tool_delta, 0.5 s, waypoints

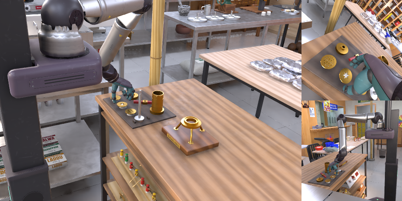R -107 695 1367, 0 100 0, 81 0 58, 63, tips 15 8 124, 24 85 126, 6 86 125, -10 40 66, -22 39 60. Base. Camera 750, 2 45 89, 100 -5 0

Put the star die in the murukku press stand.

R501502525500500500501t500500500i500501500m500500500l500500500 B500500500
